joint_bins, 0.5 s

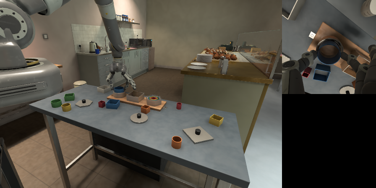R joints -19 52 14 93 -30 44 67, 571 288 933, -1 0 -100, 81 -59 -1, 64, tips 0 -45 176, 30 111 167, 0 42 178, -30 110 168. Torso joints 907. Base. Camera 77 -549 1271, 59 71 -38, 77 -64 0

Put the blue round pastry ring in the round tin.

128 130 128 128 128 127 128 83 128 127 129 128 128 128 128 130 128 128 128 128 128 128 128 128
